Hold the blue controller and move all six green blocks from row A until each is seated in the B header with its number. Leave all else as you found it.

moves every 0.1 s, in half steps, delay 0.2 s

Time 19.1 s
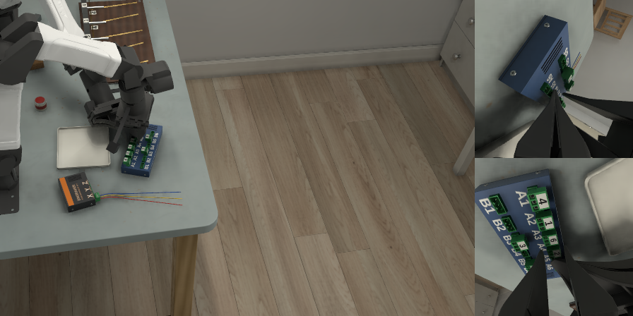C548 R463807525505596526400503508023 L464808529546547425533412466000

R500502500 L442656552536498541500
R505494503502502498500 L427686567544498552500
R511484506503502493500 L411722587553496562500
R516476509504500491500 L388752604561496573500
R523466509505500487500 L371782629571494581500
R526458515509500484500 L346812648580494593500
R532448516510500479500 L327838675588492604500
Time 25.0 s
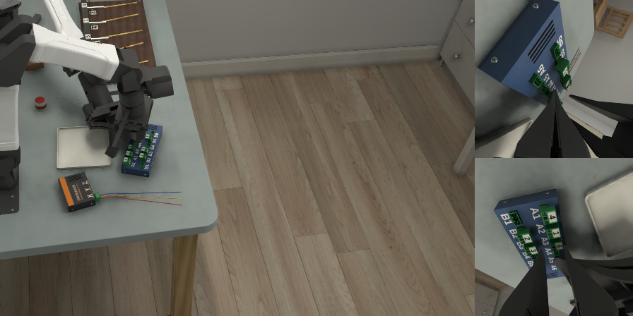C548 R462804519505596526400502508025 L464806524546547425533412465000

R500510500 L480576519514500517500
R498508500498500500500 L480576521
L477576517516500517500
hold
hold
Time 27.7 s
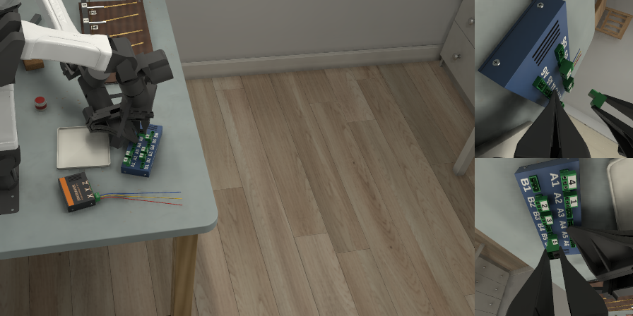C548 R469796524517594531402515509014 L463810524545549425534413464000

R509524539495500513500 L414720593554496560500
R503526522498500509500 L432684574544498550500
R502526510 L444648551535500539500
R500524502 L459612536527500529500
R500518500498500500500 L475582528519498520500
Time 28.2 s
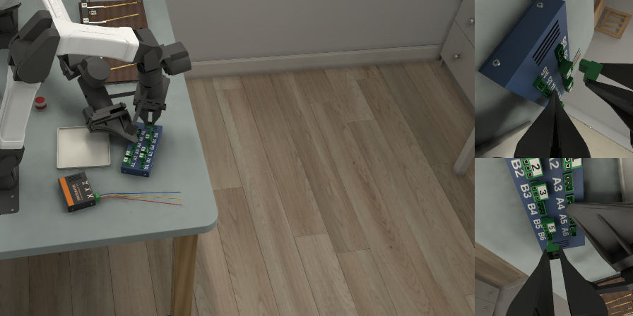C548 R472802535505596527400502509014 L464808524547546425533412466000

R497514503 L479576525517498521500
R498508500 L478578523
hold
L476576522
hold
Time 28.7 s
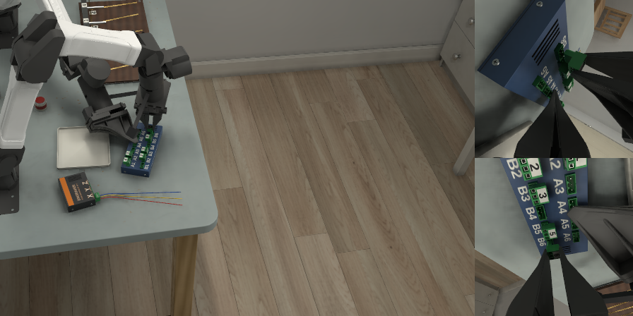C548 R472805535505596526400502509014 L464808524547546424532411467000

R500508498
R500510498
R498512500
R498514500
R500514498
R497518497498500502500
R484540491494500510500
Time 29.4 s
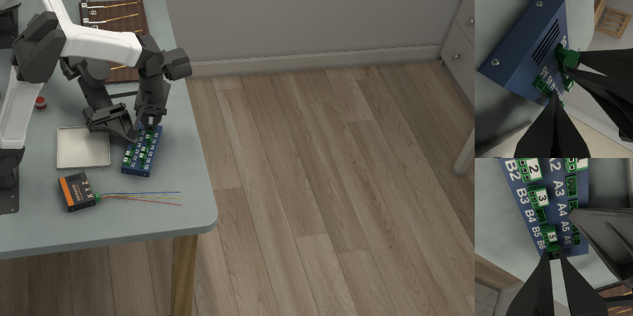C548 R472806535504596526400502509014 L464808523547546424532412466000

R469564482490500519500
R460576476487500525500
R451586474484498530500
R442598468481500535500
R437602465479500535500
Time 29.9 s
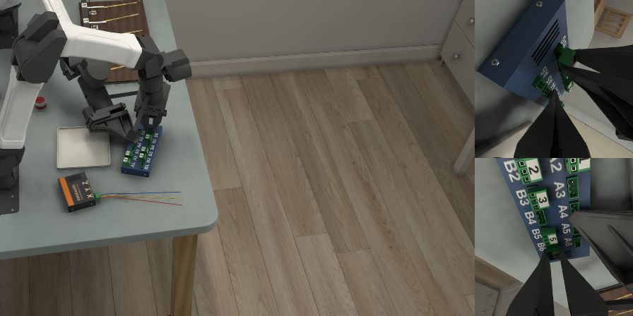C548 R472807535504596526400502509014 L464808523547546424532412466000

R500500500500500500500 L500500500500500500500
hold
hold
hold
hold
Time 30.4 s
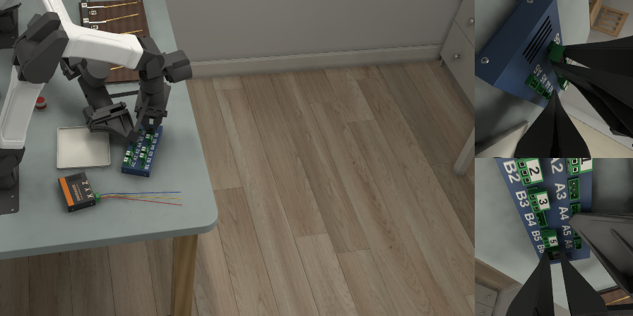C548 R472808535504596526400502508014 L465805523548543424530410468000

R498506498498500502511
hold
hold
hold
R500500498 L494512501
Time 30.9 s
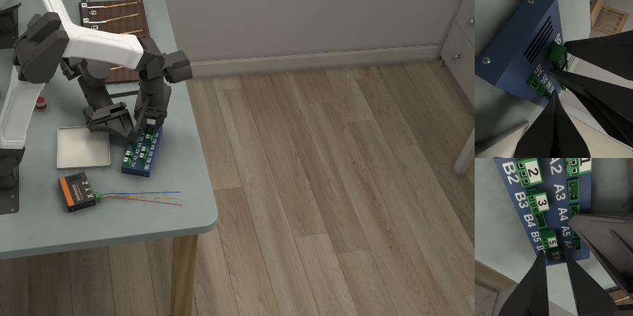C548 R472808535504597526400502508025 L464806523548544424531410468000

R499488496 L492508492
R501474496 L492500481503500505500
R501470485 L492500473503502503500
R500474471 L492506473503502503500
R493482450502500498500 L494518483
R486488436 L494530493505500503500
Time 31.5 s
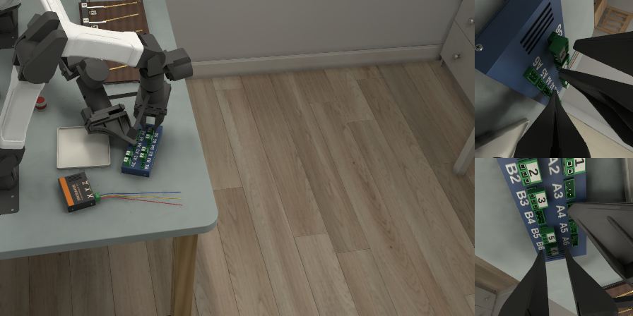C548 R472805534503597525400501508025 L463806521547546425533412466000

R472496426502502498500 L490552508510498508500
R460500429 L480574519516498515500
R453506443502500500500 L478578519516500517500
R457510462 L480578519
R473518481502500500500
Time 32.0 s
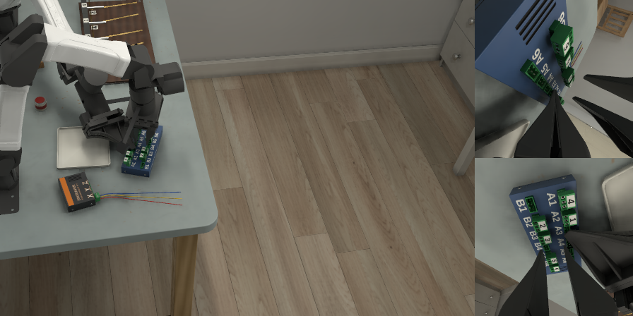C548 R467803518504597526400502509025 L462807518546547425533412465000

R488522492
R498520498 L478578521
R500514500
L475580518
hold
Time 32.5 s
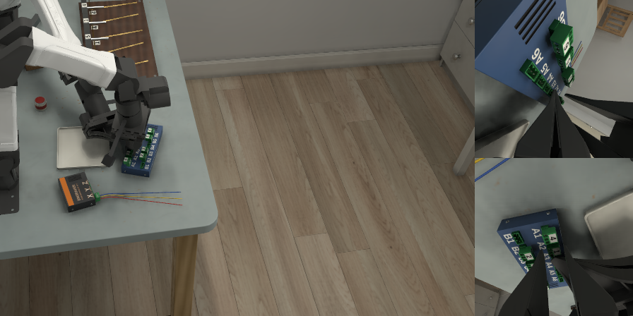C548 R462807513504596526400502509025 L463807518546547425532412465000

R498504500
hold
L475586524519498520500
R497504503 L463618537527498529500
R495504505 L452650551535498537500
L448656554537498539500
L446656553
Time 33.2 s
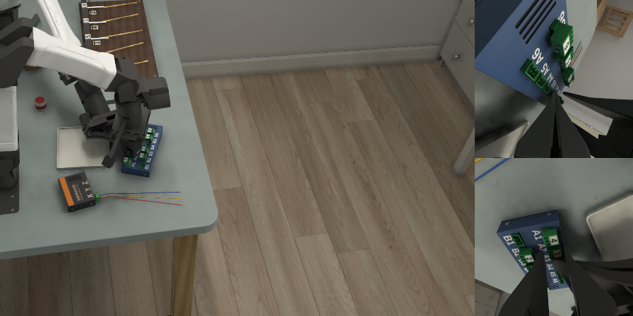C548 R462807514505596526400502509025 L463808518546547425533412465000

R498502502500500500475
hold
hold
hold
R498500502502500500500 L447662559538498541500
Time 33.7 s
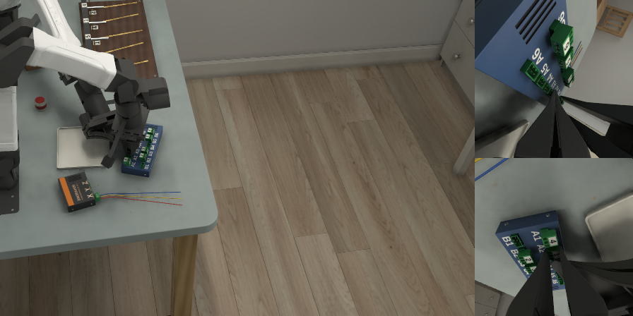C548 R461808514505596526400502509014 L463808518546547425533412465000

R503492505503500497500 L432694574546498549500
R508484508503500493500 L411730589556498557500
R514476509504500491500 L393762611566496567500
R519468510506500489500 L378794635576496577500
R523460513509500484500 L357824658585494588500
R530450516508500482500 L335852683595494598500
R533442519509498477500 L314878709606492608500
R539434518511498475500 L293892725613492614500
R541428520512500473500 L293894734615490616500
R545424519512500473500 L297890731613490614500
R544448503508498482500 L317868710605492606500
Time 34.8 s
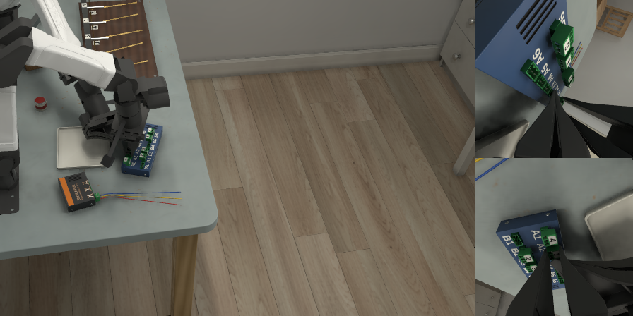C548 R462806514506596526401503509014 L461811518545549425534414463000

R522492477499498504500 L337844681595492596500
R509520455492500520500 L356814656584494586500
R506530454491500523500 L382784636574494578500
R506530472495500515500 L398756614564496570500
R503526487497500507500 L413722591556498559500
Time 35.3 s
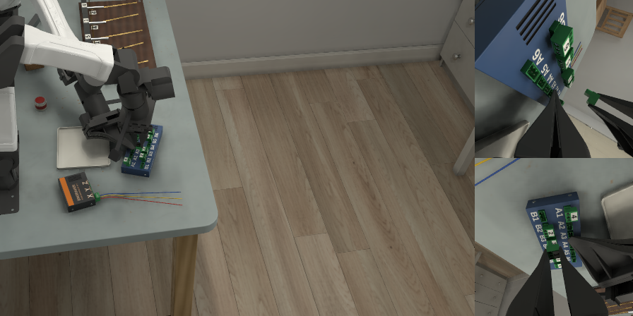C548 R468799511510595528401508509014 L462809518546548425533413464000

R503518495 L432688572546498549500
R502514498 L453652555535498539500
R500512500 L463616537527500529500
L474584522519500522500
L478578521517500521500
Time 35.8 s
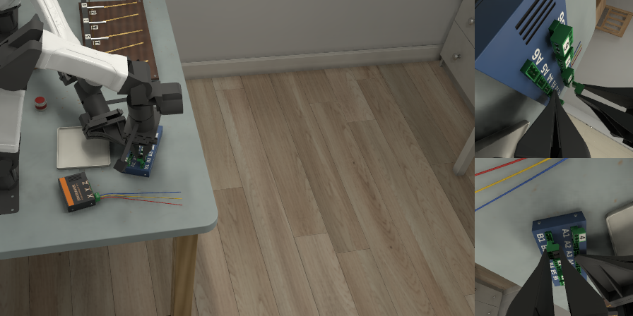C548 R469804507505597526400502509014 L463808518547547425532412465000

hold
L476580520
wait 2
R497506495
R496510493
R497512495
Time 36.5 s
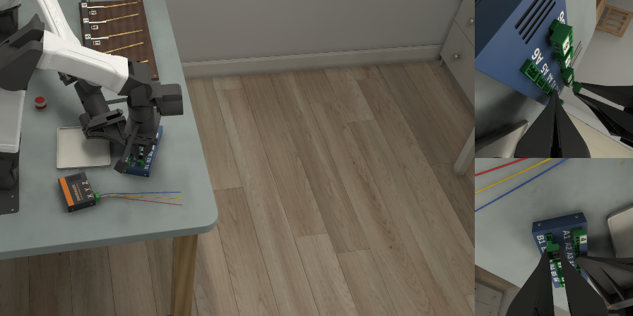C548 R469804507505597526400502509014 L463807518547546425532412466000

R500512498
R502512498
R499518496
R487536495498500509500
R474556491496500517500
R465568489495498522500
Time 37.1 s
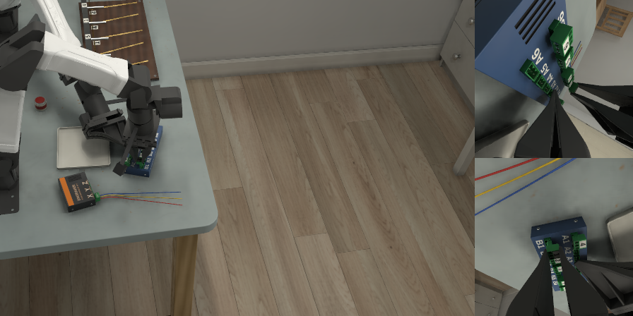C548 R469806507504597526400502509014 L463807518547546425532412466000

R457578489493498526500
R448588487492498530500
R443592484493500532500
R458572487495500526500
R478546493497498515500
R489530496498498509500
R500514498498500502500
R501512496498500500500
R501512496
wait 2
R503512497498500500500
R506512499
R510510498498500498500
R514510497497500497500
R510514498498500498500
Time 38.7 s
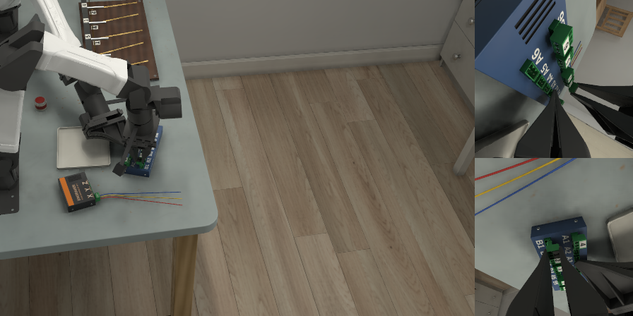C548 R469806507504596526400502509014 L463807518547546425532412466000

R495522497497500505500
R481538496497500513500
R466556493496500521500
R457568491493500526500
R449578491492498530500
R440588487491500535500
R436592487492500537500
R449572491494500530500
R468548495496500519500
R479530498499498513500
R490516500499500506500
R490512502
R492514500499500504500
hold
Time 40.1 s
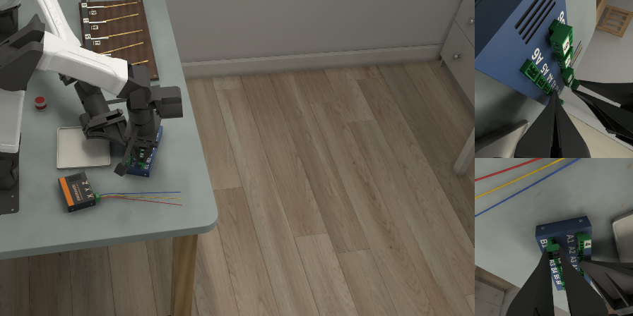C548 R470806507506596526401504509014 L463807518547546425532412466000

hold
R484516500498500509500
R478516501499500513500
R471516500499500515500
R469516501499500515500
R471520498497500515500
R473526498
R471540496498500517500
R466556493496498519500
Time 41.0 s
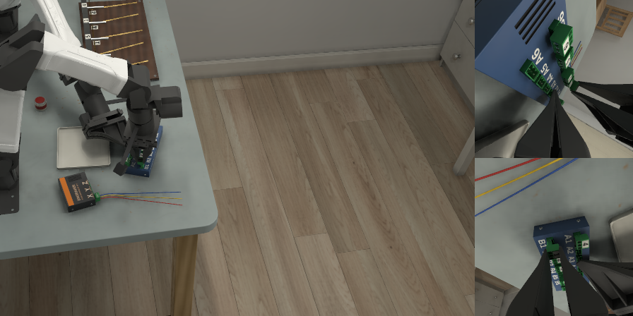C548 R469806507505597525400503509014 L463807518547546425532412466000

R459568492495498524500
R451578492494498528500
R443588490493498534500
R438592487492500537500
R453574492494500528500
R470548494496500517500
R483530498498498511500
R494514499499500504500
R496512501
R496512499499500504500
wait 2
R485514499500500508500
R477516497499500513500
R471518498499500515500
R469514499499500515500
R467514499500500516500
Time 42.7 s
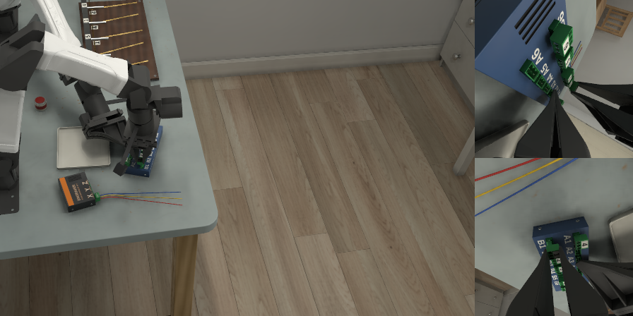C548 R469806507505597525400502510014 L463807518547546425532412466000

R465516497498502519500
R463516500
hold
R471516496499500515500
R479518496498500511500
R480518500
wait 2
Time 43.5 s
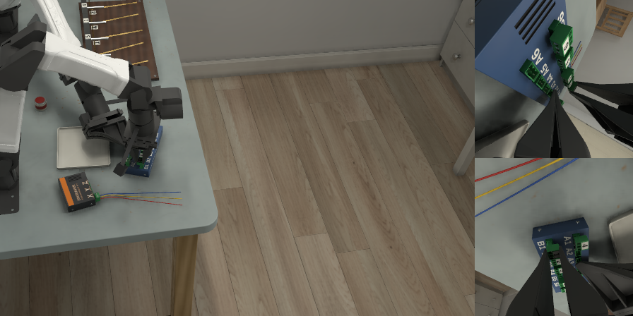C548 R469806507504597525400501509014 L463807518547546425532412466000

R474534495497500515500
R470552494496500517500
R462562494495500522500
R455568489493500526500
R444578488494498530500
R440582489493498532500
R453558492495500526500
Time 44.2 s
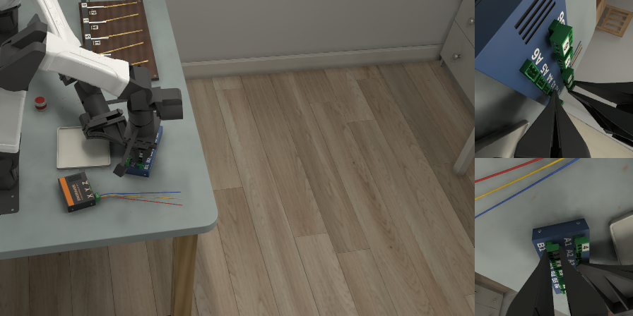C548 R469808507504597525400501510014 L463807518547546425532412466000

R472534494497500515500
R484516500498500509500
R494500501498500502500
R498498500500500500500
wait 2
R496500501498500502511
hold
R498500500500500500500
hold
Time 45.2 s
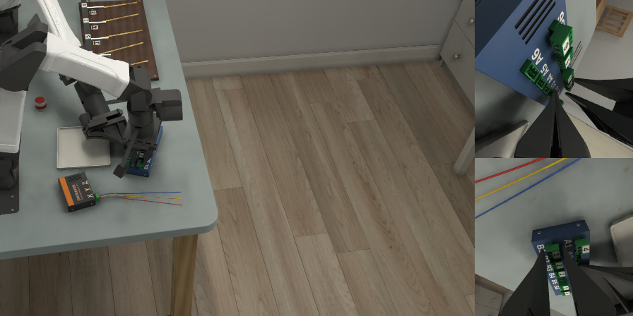C548 R469808507504597525400501509025 L463807518547546425532412466000

R499492504 L483558516514500515500
R499480504 L492520508508500508500
R491470506 L496502501504500507500
R479470507 L493498487503500505500
R464482506499500496500 L493498479
R458500503 L493500469
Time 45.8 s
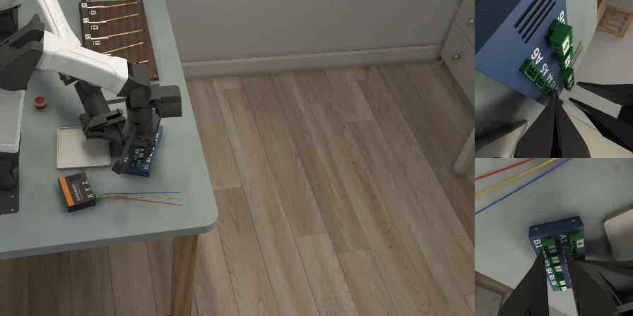C548 R467804508503597525400501509025 L463807517546547425533412465000

R464516502 L496506472498500500500
R482524502 L499518484
R496522501 L494540501503500505500
R500516500 L485566516513500513500
R500510500 L478580519518500517500
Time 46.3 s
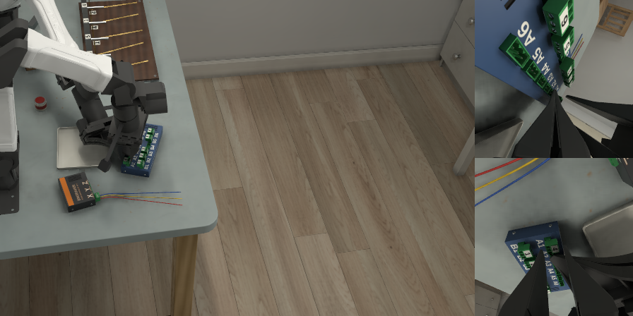C548 R460806508504597525400502509025 L462807512546547425533412466000

R498508498500500500500 L480580523518500517500
hold
hold
hold
R501500496 L465622538528500527500
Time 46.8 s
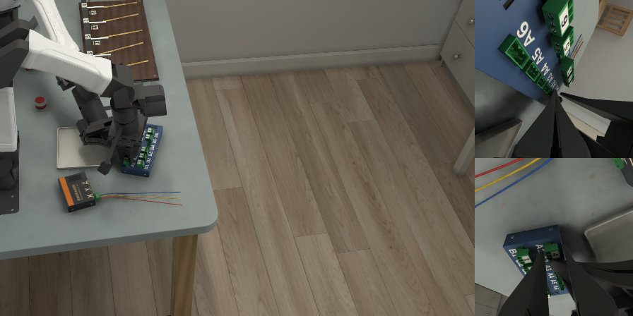C548 R460808508505597525400503509025 L462807512546546424533412466000

R501498494500500500475 L452656551536498535500
R501498494 L451660556539498537500
L453660557
hold
R502498498 L447666557539500539500
R506490499499502496500 L434698574549498547500
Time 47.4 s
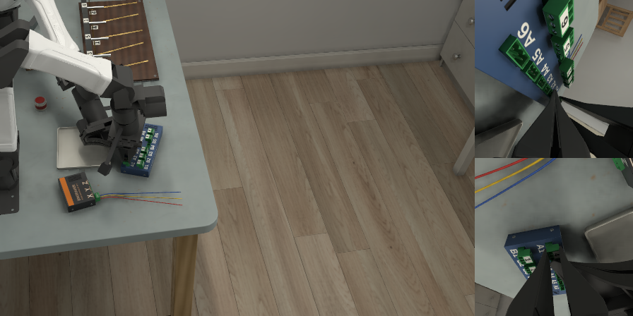C548 R460808508505597526400503509014 L461808512546547425533412465000

R512482499501502494500 L413734591558498557500
R516474500502502489500 L401768618567496565500
R523466501501500487500 L383800640578496575500
R527458502502500483500 L364830663588496585500
R532450505504500481500 L338860685599496595500
R538442506505502476500 L317888712609494603500
R542432507505502474500 L301904734617492612500
R545426509506500470500 L301908740619492613500
R550422512 L302902736617492612500
R554430523506502472500 L319880714607492604500
R543462536503502487500 L340854686596494594500
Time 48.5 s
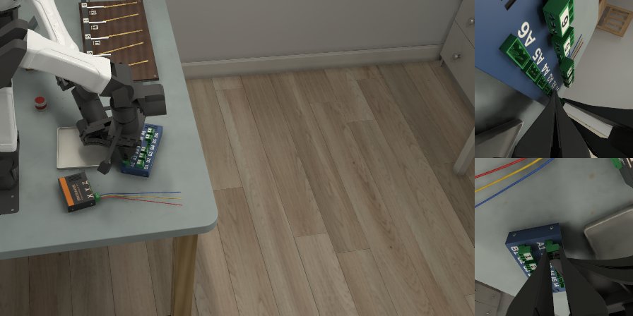C548 R461805508508596526401505509014 L461811513545549425534414463000

R519494549498500509500 L365826667586494584500
R515510560494498520500 L381794639576496576500
R514520556494500520500 L400762616568496567500
R509522541497500515500 L417732596558498559500
R505524521498500509500 L432696574548498549500
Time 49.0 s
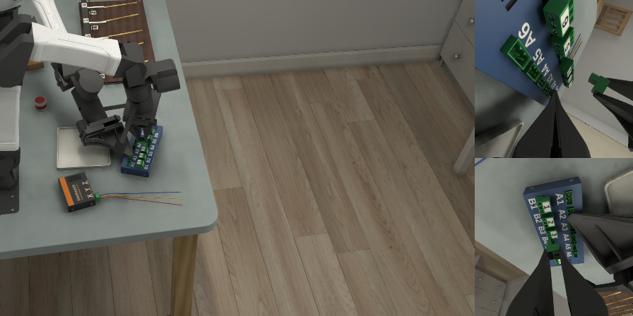C548 R470799519509596526401507509014 L462809513546547425532412465000

R502524510 L448660554539498539500
R501522504 L468622542529498530500
R500518502 L481590527521498522500
L478582519519500520500
hold
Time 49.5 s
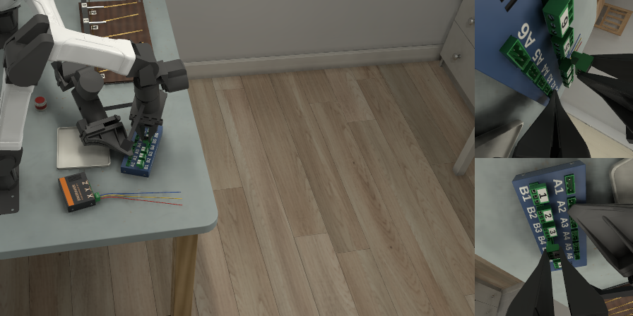C548 R471804523505597525400502509014 L462807512547545424531411467000

hold
R497508503
R495512505
R497514503
R498516500
R500516500
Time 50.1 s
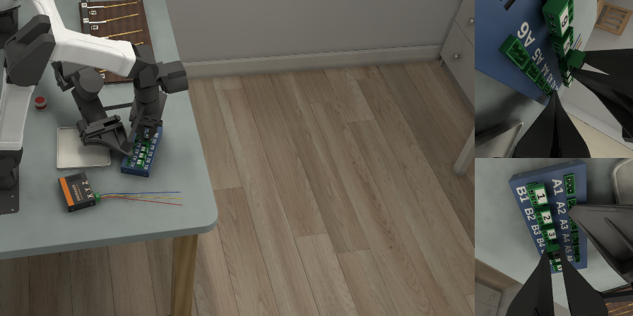C548 R471805524505597525400502509014 L462807512547545424532411467000

R496518499498500502500
R483536496496500511500
R469556488492500520500
R460568486489500525500
R453578480488500529500
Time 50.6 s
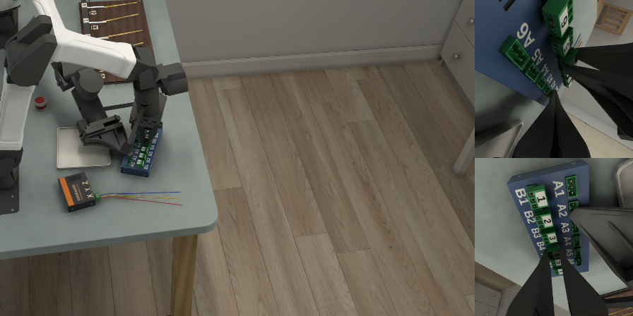C548 R471807524505597525400502509014 L462807512547545424532411467000

R443588476487500534500
R438592477485500534500
R451566484489500525500
R473540489493500516500
R485518495498500509500
R496502499500500502500
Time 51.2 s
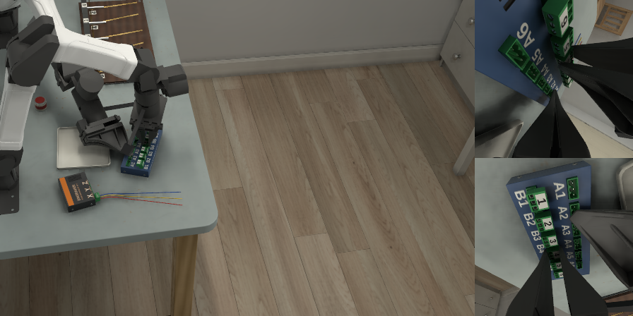C548 R471808524504597525400502509014 L462807512547545424532411467000

R497498503500500500500
hold
hold
R496500501500500502511
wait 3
R500498500 L480576521518500518500
R500484500 L487544513511500514500
R500466502500500500513 L490508512506500507500
